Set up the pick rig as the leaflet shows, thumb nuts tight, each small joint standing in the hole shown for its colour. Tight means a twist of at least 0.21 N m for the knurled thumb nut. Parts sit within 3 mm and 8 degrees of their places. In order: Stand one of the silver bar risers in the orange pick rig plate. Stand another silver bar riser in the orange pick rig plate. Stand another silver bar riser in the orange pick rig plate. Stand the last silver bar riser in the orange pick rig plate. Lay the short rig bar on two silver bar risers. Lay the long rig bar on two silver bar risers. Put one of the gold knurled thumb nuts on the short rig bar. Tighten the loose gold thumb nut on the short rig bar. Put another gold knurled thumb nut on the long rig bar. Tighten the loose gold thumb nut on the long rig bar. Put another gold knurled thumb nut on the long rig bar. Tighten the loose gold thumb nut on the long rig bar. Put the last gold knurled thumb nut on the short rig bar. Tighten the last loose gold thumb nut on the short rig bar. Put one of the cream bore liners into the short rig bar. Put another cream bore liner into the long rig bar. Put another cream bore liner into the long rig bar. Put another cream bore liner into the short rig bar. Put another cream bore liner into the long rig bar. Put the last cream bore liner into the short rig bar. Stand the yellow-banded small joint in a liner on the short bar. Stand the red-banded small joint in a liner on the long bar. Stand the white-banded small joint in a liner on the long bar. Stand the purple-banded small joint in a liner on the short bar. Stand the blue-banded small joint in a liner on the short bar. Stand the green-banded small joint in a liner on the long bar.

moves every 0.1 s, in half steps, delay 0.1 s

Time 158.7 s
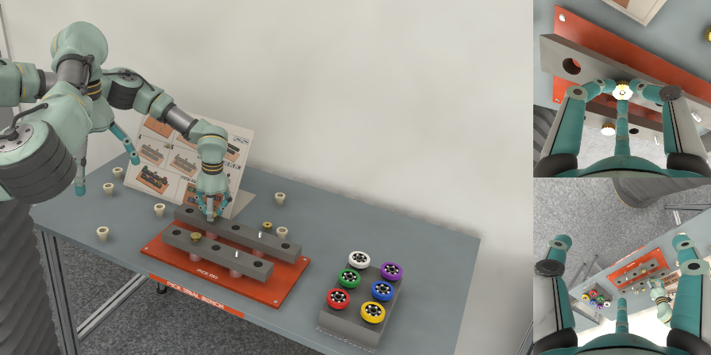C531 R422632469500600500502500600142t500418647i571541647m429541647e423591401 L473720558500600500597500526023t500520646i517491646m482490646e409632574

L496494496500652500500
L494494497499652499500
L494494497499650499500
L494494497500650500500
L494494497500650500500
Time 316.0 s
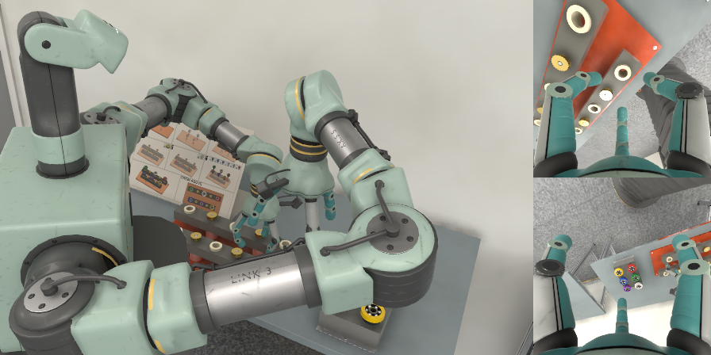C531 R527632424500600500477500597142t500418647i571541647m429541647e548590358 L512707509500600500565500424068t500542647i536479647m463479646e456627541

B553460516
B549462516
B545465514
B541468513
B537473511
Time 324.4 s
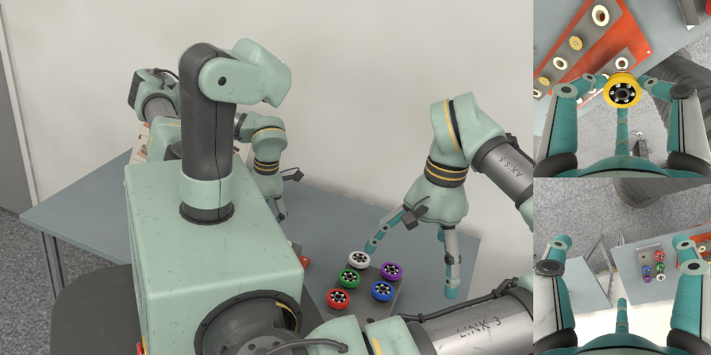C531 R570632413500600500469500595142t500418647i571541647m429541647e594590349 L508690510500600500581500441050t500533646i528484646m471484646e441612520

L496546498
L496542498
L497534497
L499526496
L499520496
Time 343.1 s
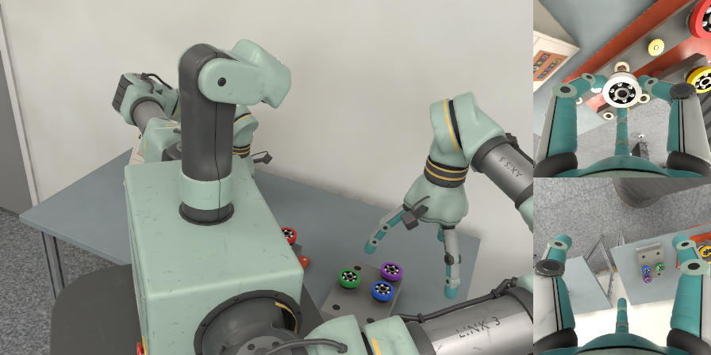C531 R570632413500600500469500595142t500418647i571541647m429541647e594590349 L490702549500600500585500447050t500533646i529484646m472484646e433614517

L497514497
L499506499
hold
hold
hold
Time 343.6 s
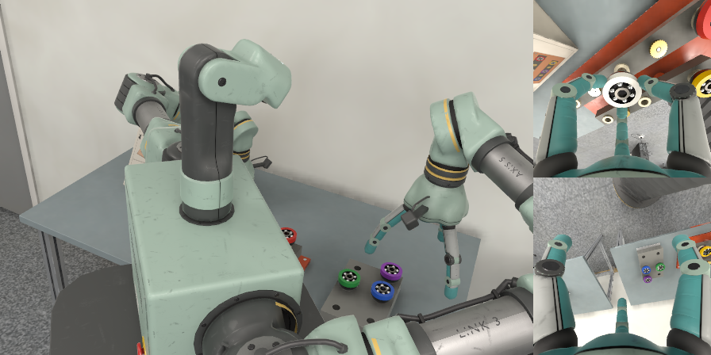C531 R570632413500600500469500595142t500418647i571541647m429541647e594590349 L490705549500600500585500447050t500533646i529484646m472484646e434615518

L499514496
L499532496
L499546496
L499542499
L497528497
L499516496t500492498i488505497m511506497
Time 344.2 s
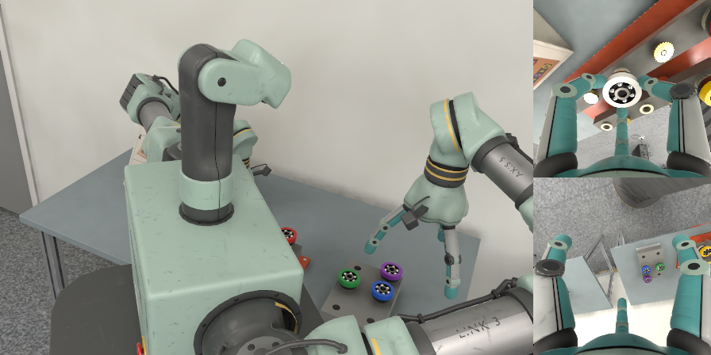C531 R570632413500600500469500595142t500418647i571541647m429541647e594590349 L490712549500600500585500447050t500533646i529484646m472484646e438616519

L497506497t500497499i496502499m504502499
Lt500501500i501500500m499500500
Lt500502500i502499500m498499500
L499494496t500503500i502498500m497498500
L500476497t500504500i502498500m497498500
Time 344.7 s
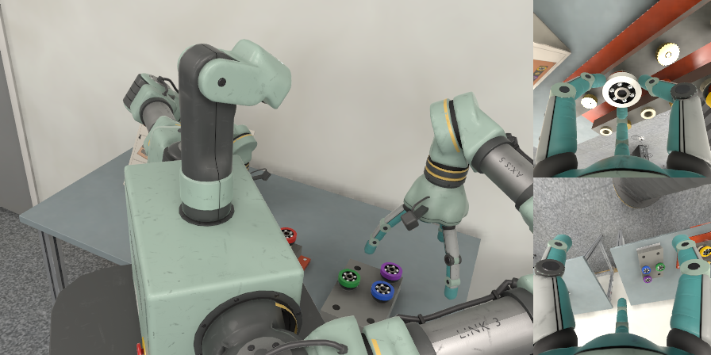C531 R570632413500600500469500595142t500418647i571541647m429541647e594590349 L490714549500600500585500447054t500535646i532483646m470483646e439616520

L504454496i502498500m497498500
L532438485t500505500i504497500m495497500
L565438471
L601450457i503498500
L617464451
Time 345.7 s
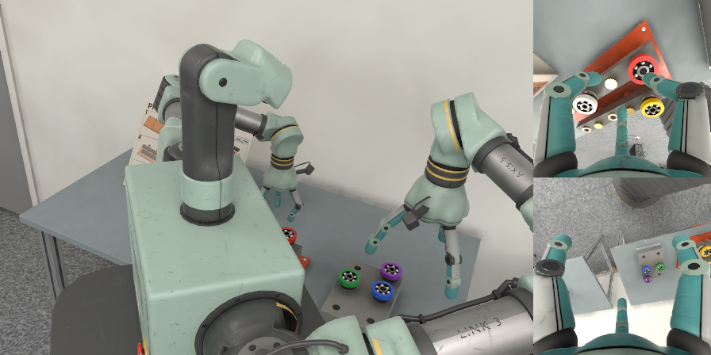C531 R571632413500600500469500595142t500418647i571541647m429541647e594590349 L522701537499600500585501447067t500542646i536479646m464479646e456617525

L624490447e626502505
L626492445e625502498
L627492447
L626494448
L626494448
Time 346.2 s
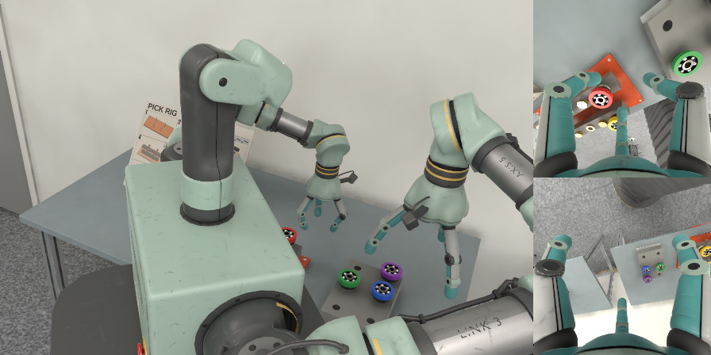C531 R570632413500600500469500595142t500418647i571541647m429541647e594590349 L549700526499600500585501448067t500542646i536479646m464479646e483617526

L624494447
L626496445
L626498445
L623502445500502497500
L610520446
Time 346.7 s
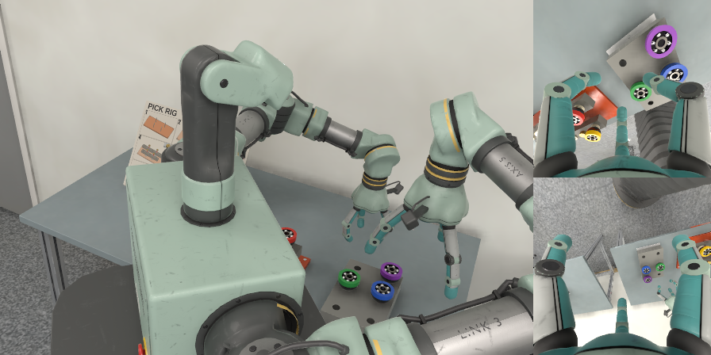C531 R570632413500600500469500595142t500418647i571541647m429541647e594590349 L580700515499600500585501448067t500542646i536479646m464479646e515619516

L592538449501504499500
L557554465
L526554482
L503538494
hold
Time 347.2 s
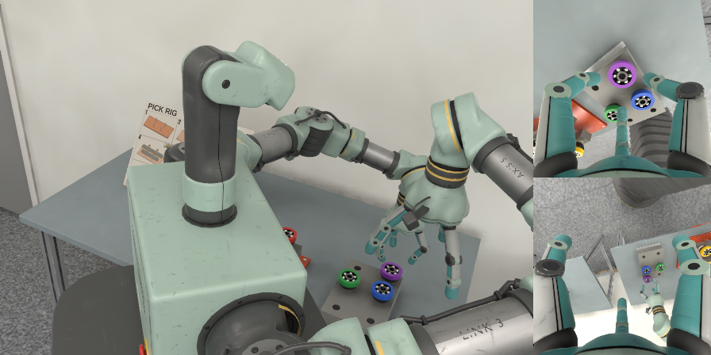C531 R571632413500600500469500595142t500418647i571541647m429541647e593590349 L595709507499600500584501446067t500542646i536479646m464479646e529626507

hold
L497496497
hold
hold
hold
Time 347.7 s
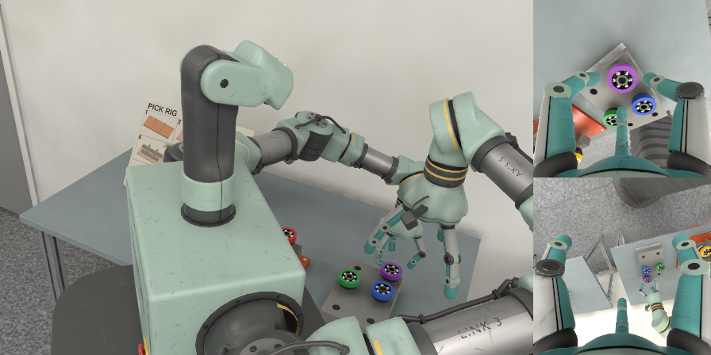C531 R570632413500600500469500595142t500418647i571541647m429541647e593590349 L595711507500600500584501446067t500542646i536479646m464479646e529627506

hold
hold
L497510497
L497524497
L497538497499500499500
L497542497t500497500i497502500m503502500
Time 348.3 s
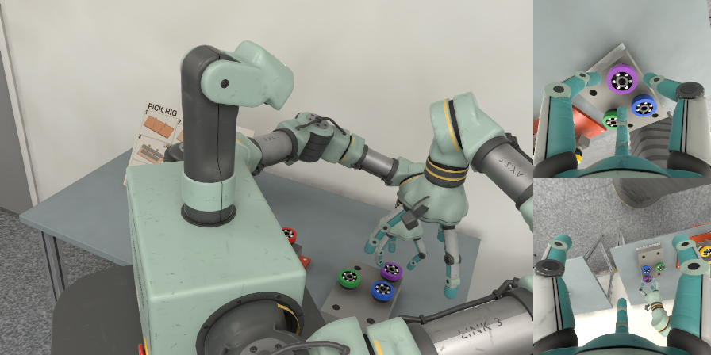C531 R570632413500600500469500595142t500418647i571541647m429541647e593590349 L595713507499600500584501446067t500542646i536479646m464479646e529629506

L497538497t500489500i490506500m510506500
L497530497i490506500
L497516497t500499500i498501500m501501500
Lt500497499i494503498m506504498
Lt500492497i488507495m512507495
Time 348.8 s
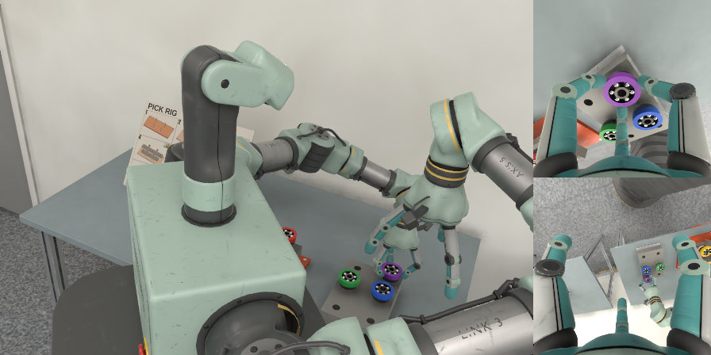C531 R570632413500600500469500595142t500418647i571541647m429541647e594590349 L595720507500600499584500446053t500534646i530483647m470482646e530633504

Lt500488496i484509494m516509494
Lt500489497m515508495
L499492496
L497472497
L497446497
L499410499i486508495
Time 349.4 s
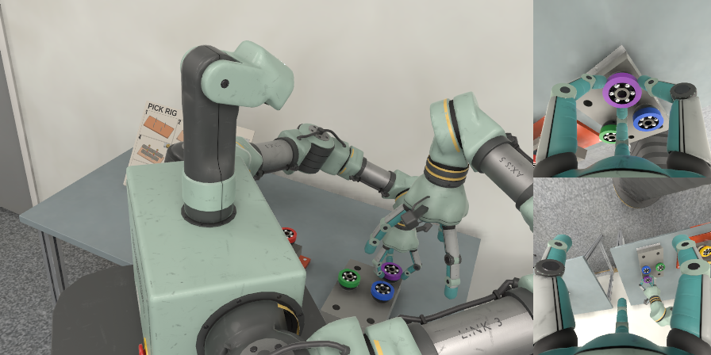C531 R571632413500600500469500595142t500418647i571541647m429541647e594590349 L595720507500600499584500446050t500533646i529484646m471483645e529632505

L492384497
L473370500
L447374504
L413400511
L387432516
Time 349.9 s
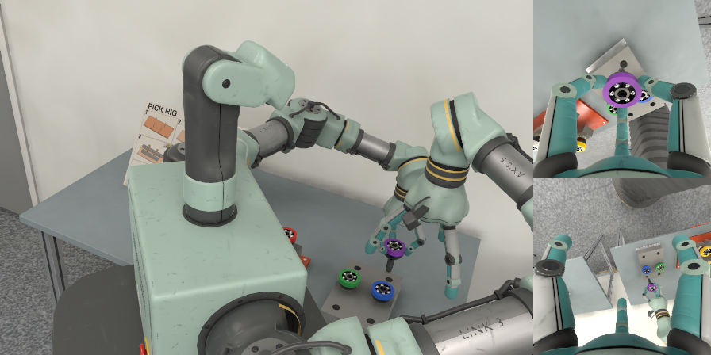C531 R571632413500600500469500595142t500418647i571541647m429541647e593590349 L592699508501600500584499446050t500533646i529484646m472483645e523619511

L369464519
L363482519
L363490519
L363492519
L363492519
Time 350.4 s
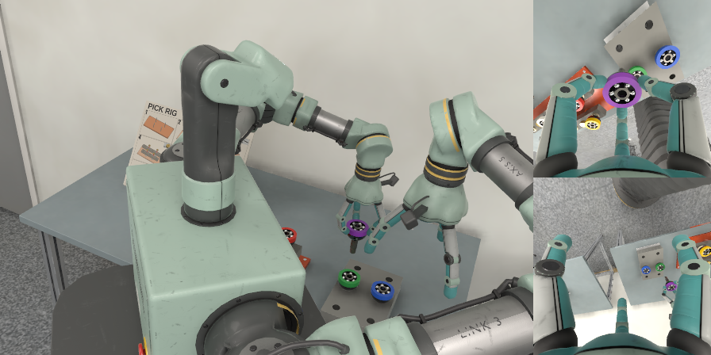C531 R570632413500600500469500595142t500418647i571541647m429541647e594590349 L562690512501600500584499446050t500533646i529484646m472483645e491613524

L360494518
L360494518
L360494518
L362492520
L362492520
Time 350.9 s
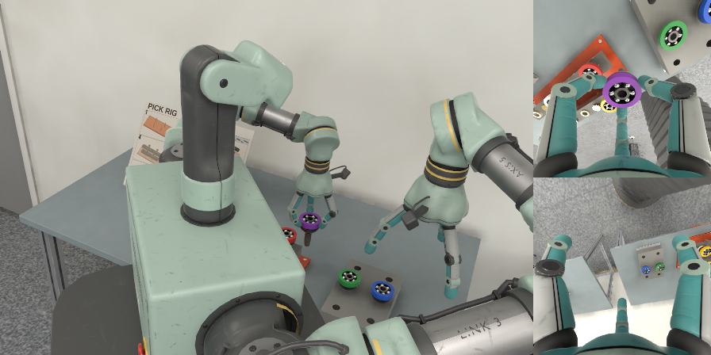C531 R570632413500600500469500595142t500418647i571541647m429541647e594590349 L536690516501600500584499446050t500533646i529484646m472483645e467614526

L363492519
L362492517m513509495
L362492517
L363492519e373508440
L366494519e386506436
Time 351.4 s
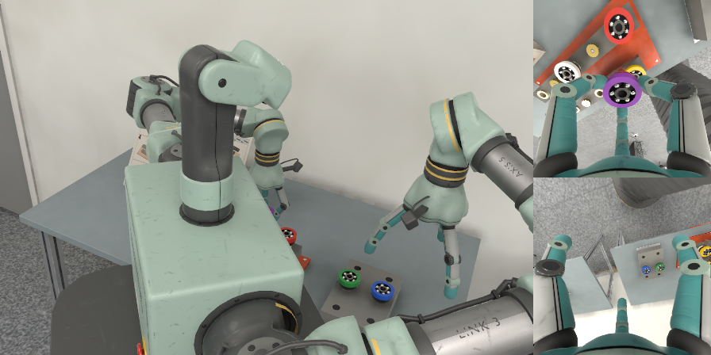C531 R570632413500600500469500595142t500418647i571541647m429541647e594590349 L503690522501600500584499446050t500534646i528484646m471484645e430617516

L376494518e397506434
L396494513
L422494509
L455494503
L480494502
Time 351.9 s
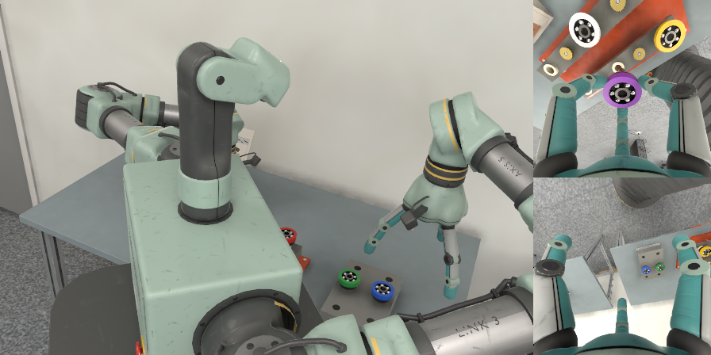C531 R570632413500600500469500595142t500418647i571541647m429541647e594590349 L480689525501600500584499446050t500534646i528484646m471484645e413617503

hold
L499494499
hold
hold
Lt500488496m514507495
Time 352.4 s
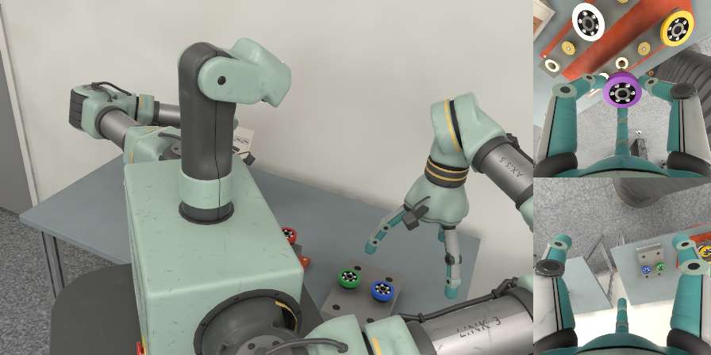C531 R571632413500600500469500595142t500418647i571541647m429541647e594590349 L478689526500600500584500446050t500534646i528484646m471484645e412617503

hold
hold
L499510496
L499524496
L499540496
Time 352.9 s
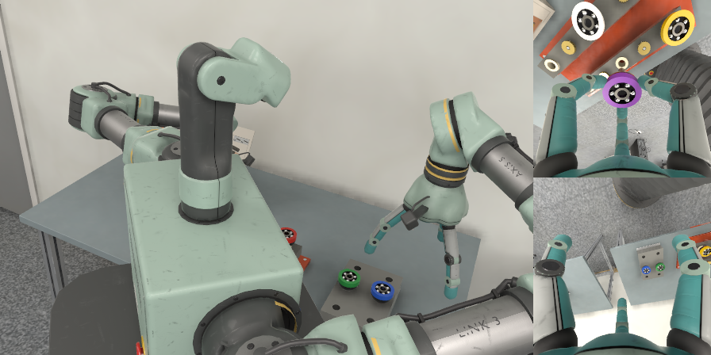C531 R570632413500600500469500595142t500418647i571541647m429541647e594590349 L478691525500600500584500446050t500533646i529484646m471484645e412617503

L499544496
L499542496e510514508
L499534496e512516508
L499526499
L499520499
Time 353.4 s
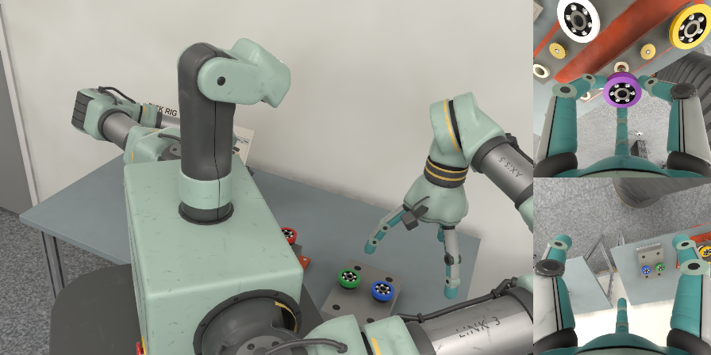C531 R570632413500600500469500595142t500418647i571541647m429541647e594590349 L478701525500600499584500446050t500533646i529484646m471484645e414620505

L499516499
L499514496
L499508496
hold
hold
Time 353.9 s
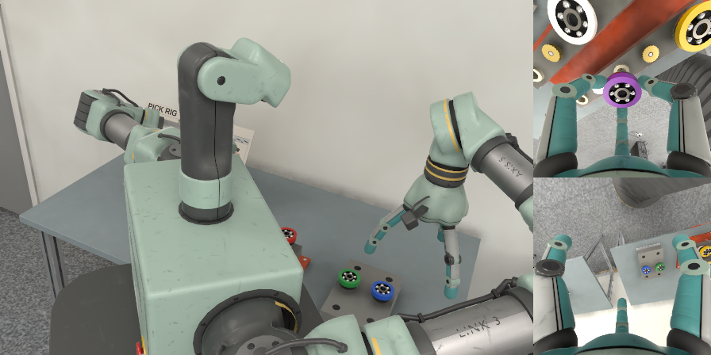C531 R570632413500600500469500595142t500418647i571541647m429541647e594590349 L478705525500600500584500446050t500533646i529484646m471484645e415620505

hold
L497512497
L497532497
L499544499e515516511
L500542497
L500528497
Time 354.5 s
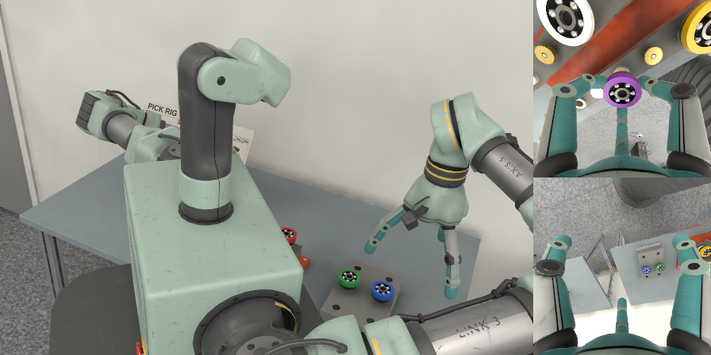C531 R570632413500600500469500595142t500418647i571541647m429541647e594590349 L478711525500600500584500446050t500533646i529484646m471484645e417623507

L499516496t500491498i490506497m510506497
L499506496t500497499i497502499m504502499
Lt500501500i501500500m499500500
Lt500502500i502499500m498499500
L499494499t500504500i502499500m497499500
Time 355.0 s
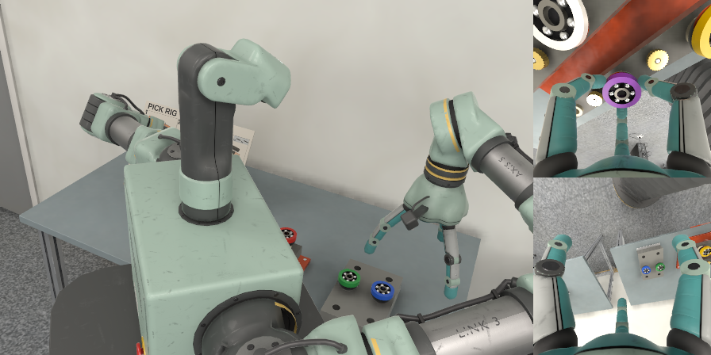C531 R570632413500600500469500595142t500418647i571541647m429541647e594590349 L478715525500600500584500446052t500534646i530483646m471483646e418623507

L499476499i502499500m497499500
L503454497t500504500i502499500m497498500
L530438486t500504500i504497500m496497500
L565436474500502500500t500504501i504497501m496498501e540490529
L600448461m497498501e571496549
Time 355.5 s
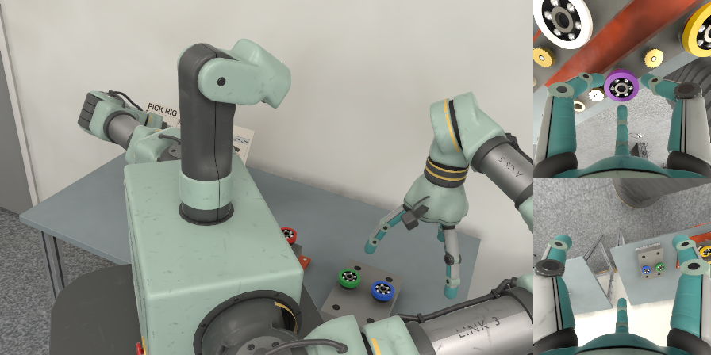C531 R570632413500600500469500595142t500418647i571541647m429541647e594590349 L481708524500600500584499446062t500540646i534481646m466480646e419621508

L620462456500504500500e599496562
L626476454500504500500
L628480454500506500500i501500500m499500500
L627484453
L628486451500504500500
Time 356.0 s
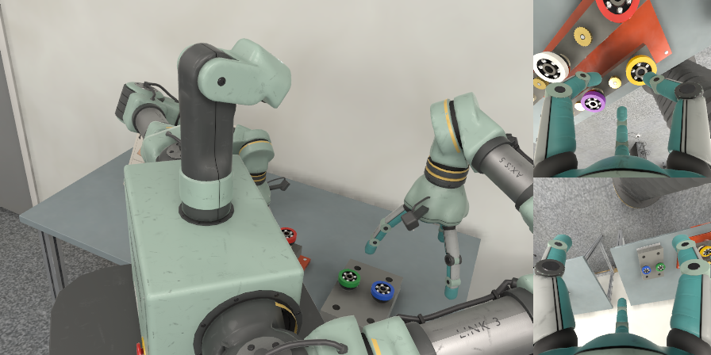C531 R571632413500600500469500595142t500418647i571541647m429541647e594590349 L507701516500600500582500443068t500542647i536479647m464479647e443618521

L627490450500504500500
L628492451
L628492451499504499500
L628494451499504499500
L628494451500506497500
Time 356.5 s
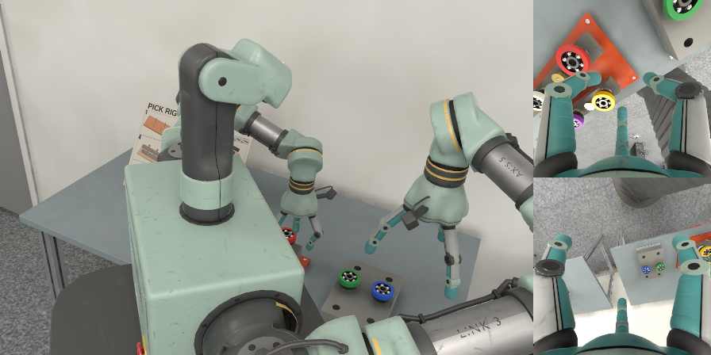C531 R570632413500600500469500595142t500418647i571541647m429541647e594590349 L535700506499600500581500441068t500542647i537479647m463479647e477613526

L626496451501506499500
L627496453
L627498450500504500500
L628500451499504499500
L626506451500506497500
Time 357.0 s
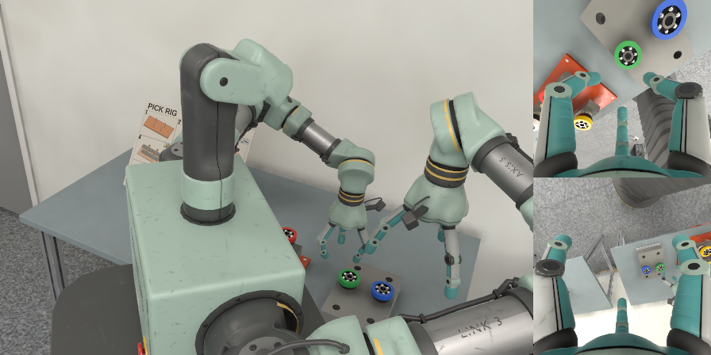C531 R570632413500600500469500595142t500418647i571541647m429541647e594590349 L563700496499600500579500438068t500542647i537479647m463479647e506613520

L615522458501508499500
L600538464501510499500
L565552476
L530552486
L504536496500502497500
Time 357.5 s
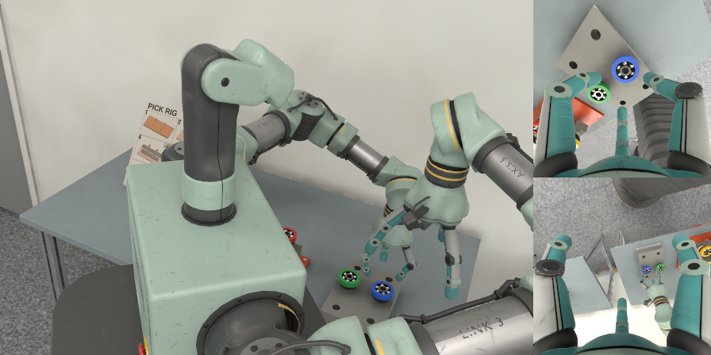C531 R571632413500600500469500595142t500418647i571541647m429541647e594590349 L585707488499600500575501434068t500542647i537479647m463479647e525620510

L496516498
hold
hold
hold
hold
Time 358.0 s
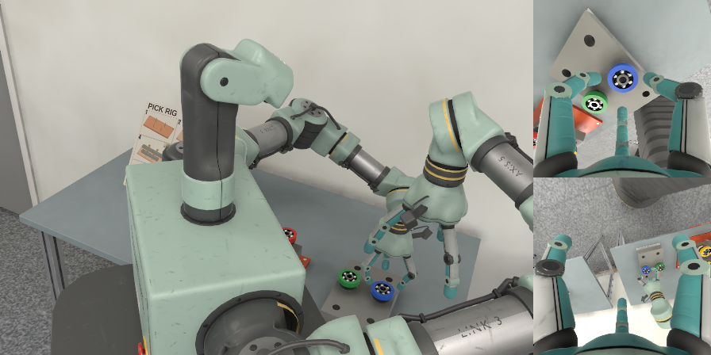C531 R570632413500600500469500595142t500418647i571541647m429541647e594590349 L585711489500600500575500434068t500542647i537479647m463479647e525621510

hold
hold
hold
L500510497
L500524497
L502540496
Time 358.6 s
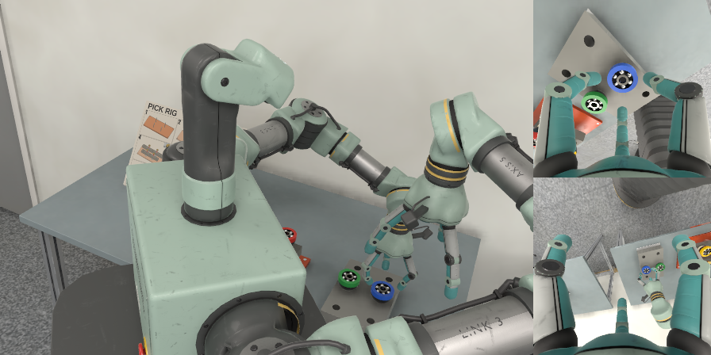C531 R570632413500600500469500595142t500418647i571541647m429541647e594590349 L586712489500600500575499434068t500542647i537479647m463479647e525622510

L499544496t500495500i496502500m504502500
L499540496t500488500i489506500m511506500
L497530497t500488500
L497516497t500496499i495503499m505503499
Lt500493497i491505496m510506496
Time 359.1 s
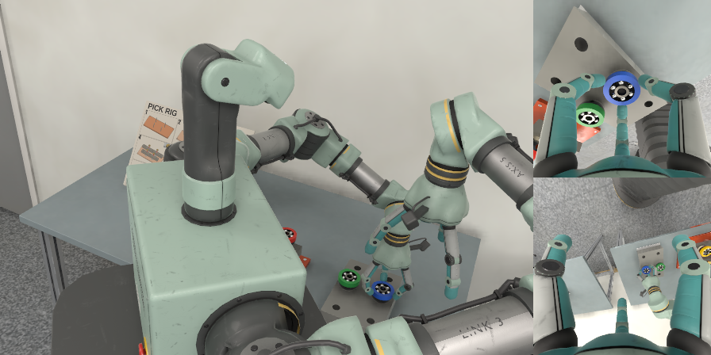C531 R570632413500600500469500595142t500418647i571541647m429541647e594590349 L586720488500600500575500434052t500533647i529483647m470482647e526627508

Lt500488495i485509493m517510493
Lt500487496i484509494m517510494
hold
L497496497
L497478497
L497454497
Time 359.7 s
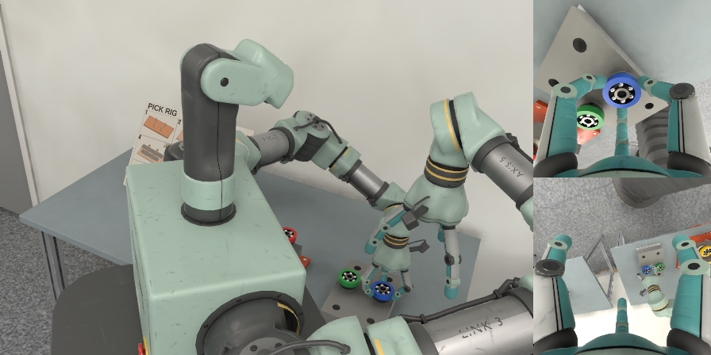C531 R570632413500600500469500595142t500418647i571541647m429541647e594590349 L586721488500600500575499434050t500532646i528484646m471483646e526628508

L499416499
L496390498
L480372505
L461376511
L429396523
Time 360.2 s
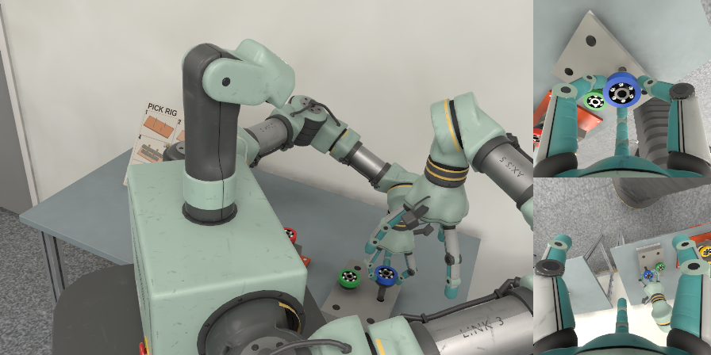C531 R571632413500600500469500595142t500418647i571541647m429541647e594590349 L584702489501600500575499434050t500533646i528484646m471483646e521615513

L403426533
L385458542500502503500
L379478545
L376490545e389494535
L375494543e380496531
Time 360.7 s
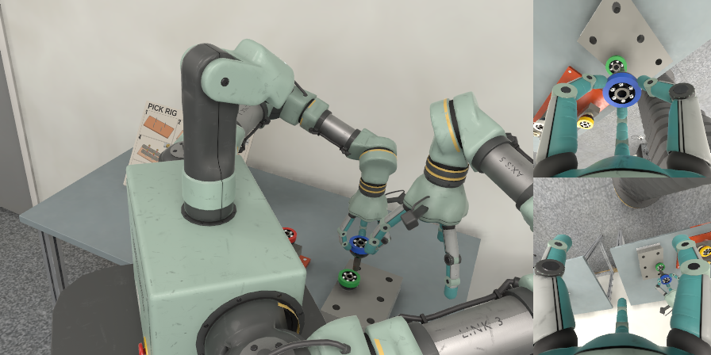C531 R570632413500600500469500595142t500418647i571541647m429541647e594590349 L563691497500600500574500433050t500533646i528484646m471483646e498609523

L375494543500502500500i485507495m516511494
L375494543
L375492543
L375492543
L373494545
